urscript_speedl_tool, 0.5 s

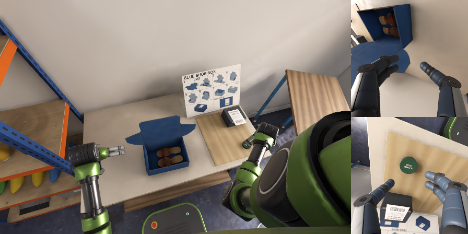R 454 876 431, -10 99 13, -79 0 -61, 64, tips 0 -41 146, 12 40 146, -12 40 147. L -284 751 301, 41 80 43, -89 46 -1, 44, tips 0 31 145, 12 -30 146, -12 -30 146. Base. Head -16 56. Camera 972, 0 83 56, 100 0 0

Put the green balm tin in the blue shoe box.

speedl(in_tool([0.020, 0.003, 0.114, 0.00, 0.00, 0.00]), a=5) # right
rq_move(109) # right
set_thumb([0.000, -0.002, 0.000]) # right
set_index([0.000, 0.002, 0.000]) # right
set_middle([0.000, 0.000, 0.000]) # right
speedl(in_tool([0.000, 0.000, 0.000, 0.00, 0.00, 0.00]), a=5) # left
rq_move(165) # left
set_thumb([0.000, 0.000, 0.000]) # left
set_index([0.000, 0.000, 0.000]) # left
set_middle([0.000, 0.000, 0.000]) # left
set_base([0.000, 0.000, 0.000])
set_head([0.00, 0.00])
